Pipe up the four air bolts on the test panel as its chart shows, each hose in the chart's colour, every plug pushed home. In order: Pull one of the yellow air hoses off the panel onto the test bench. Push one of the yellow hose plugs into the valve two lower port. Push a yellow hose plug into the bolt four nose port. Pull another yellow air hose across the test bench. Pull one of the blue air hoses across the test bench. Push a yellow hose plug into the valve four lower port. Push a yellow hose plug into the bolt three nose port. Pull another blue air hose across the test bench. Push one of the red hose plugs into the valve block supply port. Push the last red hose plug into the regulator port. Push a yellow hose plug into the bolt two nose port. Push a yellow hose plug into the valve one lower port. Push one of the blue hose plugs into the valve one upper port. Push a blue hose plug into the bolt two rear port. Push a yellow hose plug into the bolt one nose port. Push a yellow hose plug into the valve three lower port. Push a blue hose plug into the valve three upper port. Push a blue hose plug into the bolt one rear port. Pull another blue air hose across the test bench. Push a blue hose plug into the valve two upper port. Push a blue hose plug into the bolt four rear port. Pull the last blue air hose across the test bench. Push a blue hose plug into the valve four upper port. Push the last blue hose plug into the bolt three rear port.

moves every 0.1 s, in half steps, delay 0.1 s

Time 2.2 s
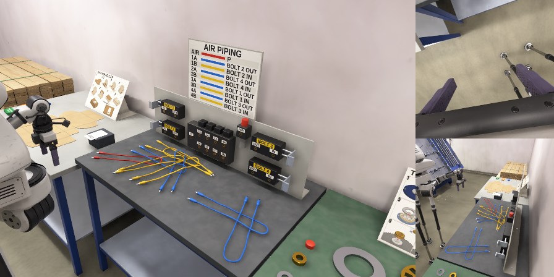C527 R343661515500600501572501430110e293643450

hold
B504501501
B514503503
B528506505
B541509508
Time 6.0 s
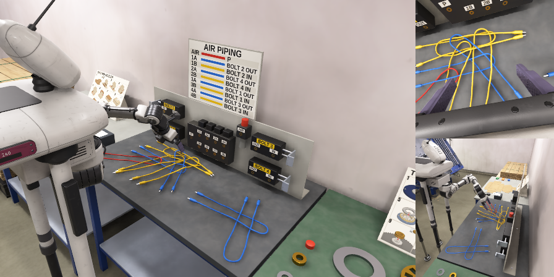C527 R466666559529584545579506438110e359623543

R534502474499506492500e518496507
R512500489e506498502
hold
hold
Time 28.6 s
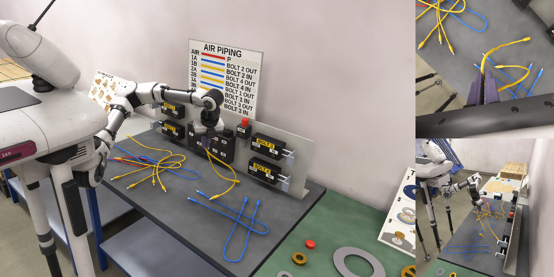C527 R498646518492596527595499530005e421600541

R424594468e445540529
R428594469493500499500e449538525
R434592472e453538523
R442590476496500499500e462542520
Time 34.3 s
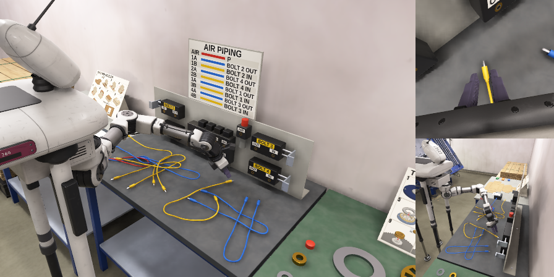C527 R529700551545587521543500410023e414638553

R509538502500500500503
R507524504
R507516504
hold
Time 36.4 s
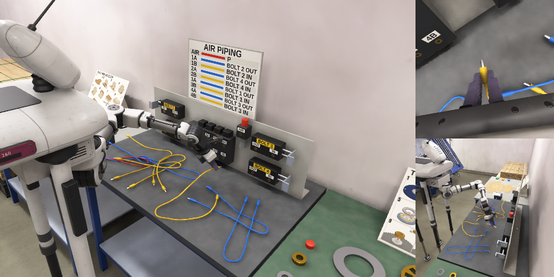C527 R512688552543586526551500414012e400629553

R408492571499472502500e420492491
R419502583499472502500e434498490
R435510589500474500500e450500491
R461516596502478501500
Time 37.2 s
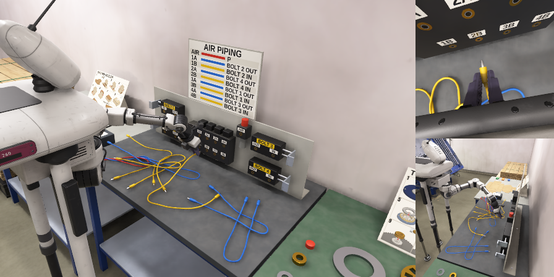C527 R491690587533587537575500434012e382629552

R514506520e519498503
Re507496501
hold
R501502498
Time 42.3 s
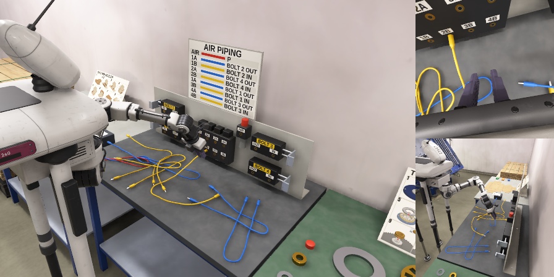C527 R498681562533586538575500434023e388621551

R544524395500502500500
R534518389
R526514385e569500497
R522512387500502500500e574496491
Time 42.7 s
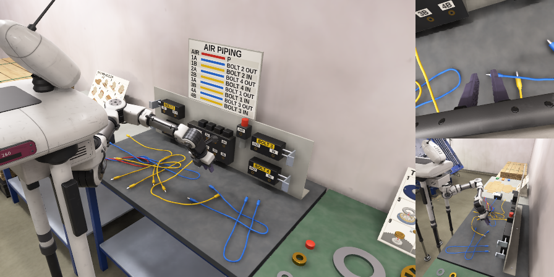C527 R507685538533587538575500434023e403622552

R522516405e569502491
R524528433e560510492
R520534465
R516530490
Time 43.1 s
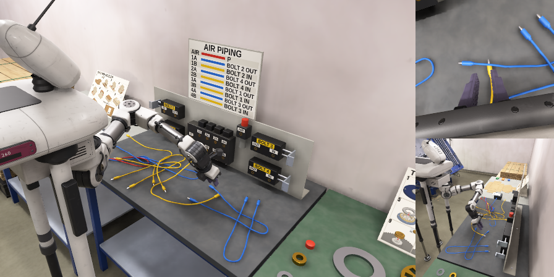C527 R512690520534586537574500433023e418622550

R509520502
hold
R502502501
hold
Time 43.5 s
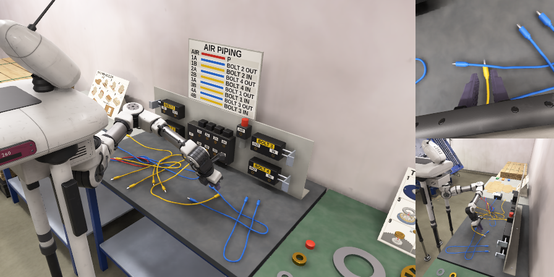C527 R514694520534587537574500433023e422625550

hold
R499512502499502502500
R499524502497502503500
R500542503493504505500
R502552501492504506500e502528504
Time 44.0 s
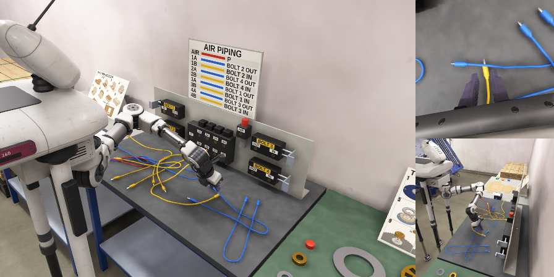C527 R514696521533587536574500432023e421627550

R503550505495504506500e507524501
R505538507497502503500e504518501
R506528505
R505516504
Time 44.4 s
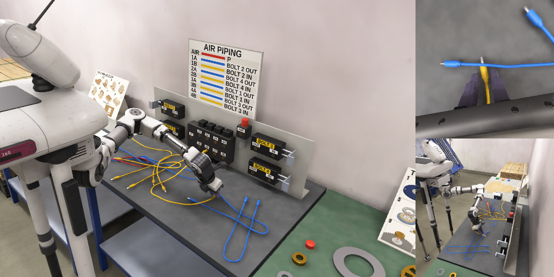C527 R514706522530590532572500431023e422632551

R502508504
hold
R500502503499500502477
hold
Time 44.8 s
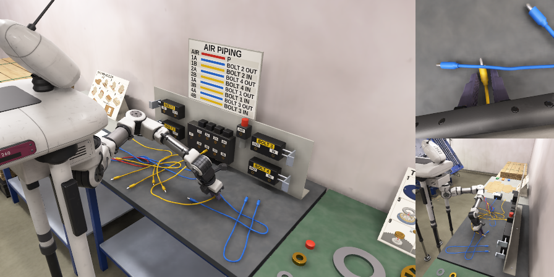C527 R515708522531590531572500430023e423634551

hold
hold
hold
hold
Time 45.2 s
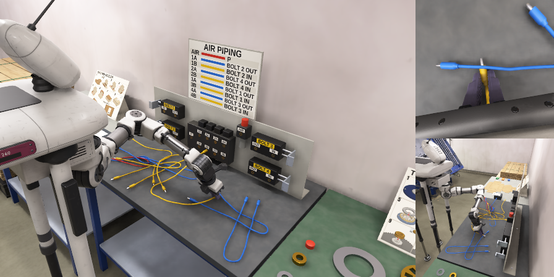C527 R515708522530590531572500430012e423634551

R500502500
hold
hold
hold
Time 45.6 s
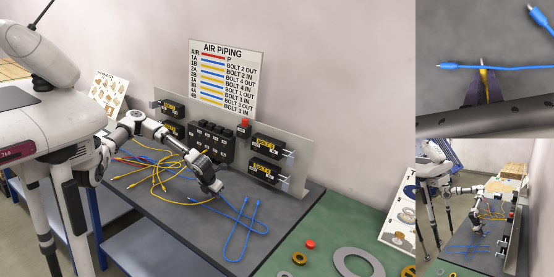C527 R515708522530590531572500430012e423634551

R495492496501500498500
R489478491503500497500
R485456484505500497500
R487438478507500495500e494460498
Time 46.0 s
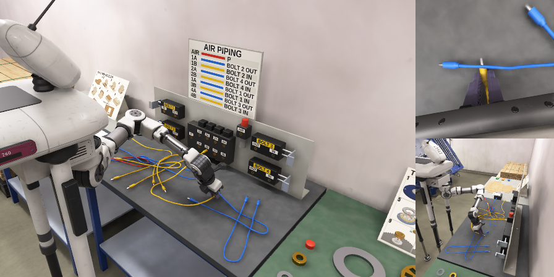C527 R514706521531590532572500430012e422633551

R504430483505500494500e504456493
R529428491504498495500e518460489
R560440502e543474482
R587456510501498498500e564488476
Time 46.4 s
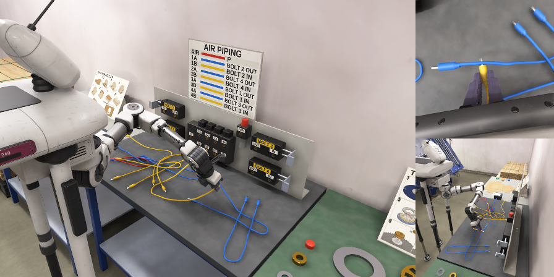C527 R515692518534587536572500431012e423624549

R606476513501496498500e575500472
R611490512e584508465
R611504507500498500500e585518460
R608512504501496498500e583524456
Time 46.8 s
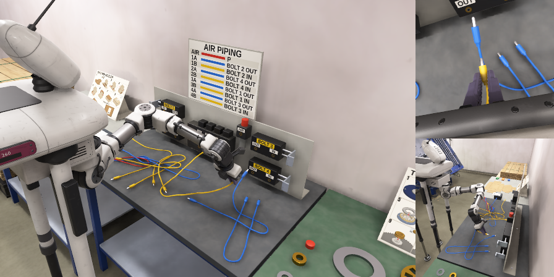C527 R536686520533587537574500433012e438623543

R600522513e575528457
R591526524501498498500e562528459
R570526532
R550520533
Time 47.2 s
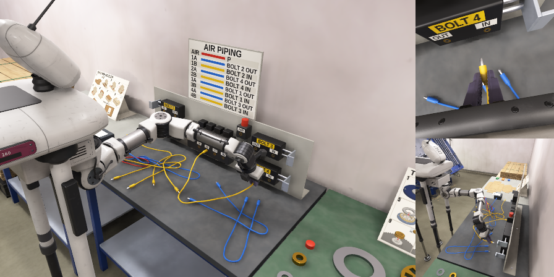C527 R558689523532587538575500434012e455629534

R530514526
R517508517
R506504508
hold
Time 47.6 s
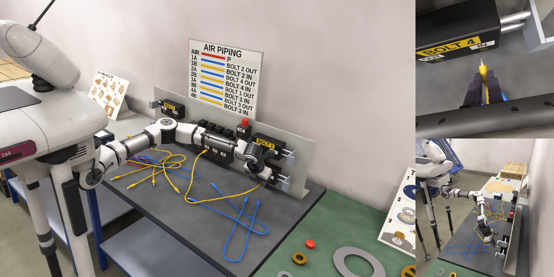C527 R566692528533587538575500434012e460633530

hold
hold
hold
R507504501499500502500
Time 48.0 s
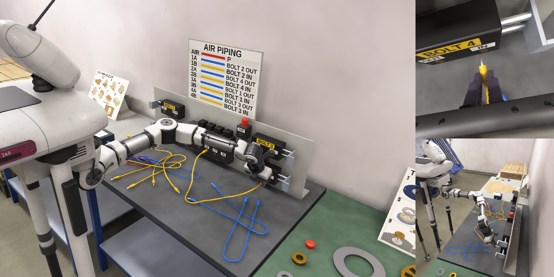C527 R566693529533587538575500434012e460633530

R514506502495500503500
R519506506495500503500
R518504510497500503500
R515502513
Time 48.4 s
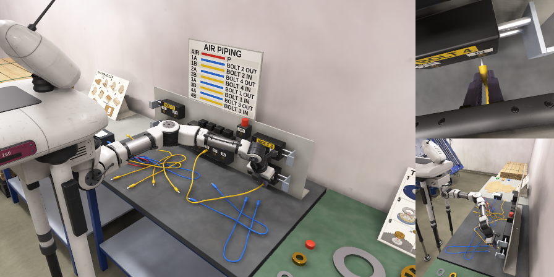C527 R569694530531588535575500434012e463635527

R514500515
R511502515
R511502515
hold
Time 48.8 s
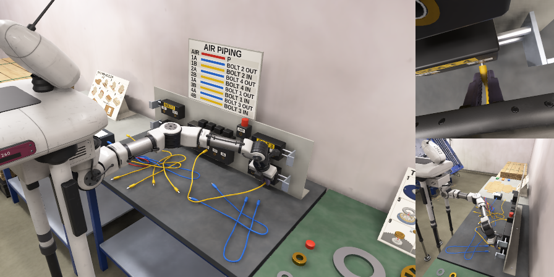C527 R571694532530589535575500434012e464636526

hold
hold
R509502514
R514502517e507496492
R516502522
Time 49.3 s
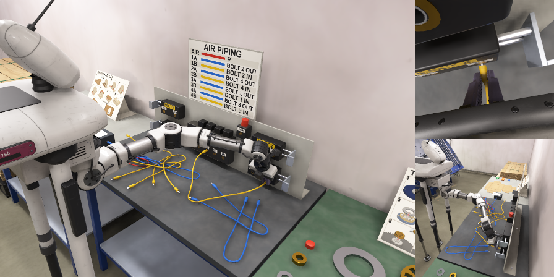C527 R571693532530589534575500434012e465636525

R514502520
R513502519
hold
R509502514
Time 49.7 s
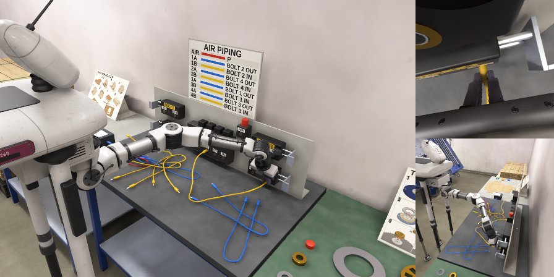C527 R572694533529590534575501434012e466636524

R506502511
R503502505
R500502503
R499502502
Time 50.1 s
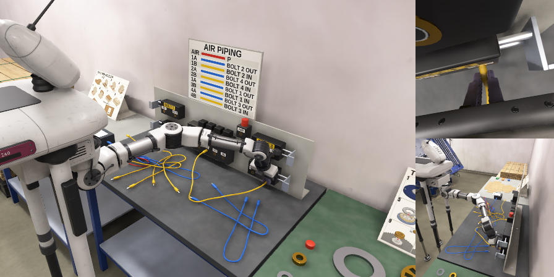C527 R572694533530589535575500434012e465635525

hold
hold
hold
R499500502500500500510
R499500502500500500507
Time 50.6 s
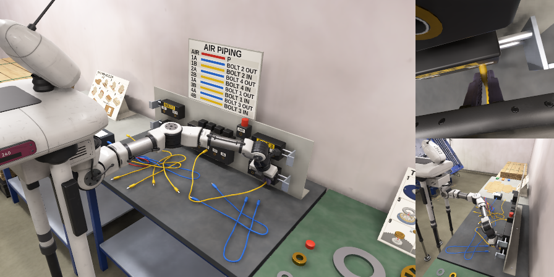C527 R572694533531588535575500434012e465635526

hold
hold
hold
hold
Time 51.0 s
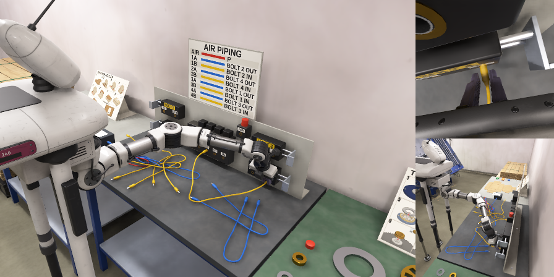C527 R572694533531588535575500434019e464635526

hold
R502500501501500498500
R505498504503500497500
R505498504503500497500
R505498504503500497500
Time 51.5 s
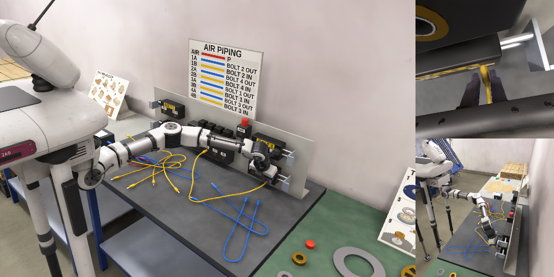C527 R572694533532588536575500434019e464635526

R503498503503500497500
hold
R500500500
R500500500500500500481
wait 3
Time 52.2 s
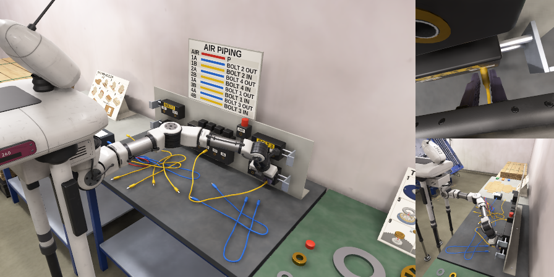C527 R573693534533587537575500434019e464635526

hold
hold
hold
hold
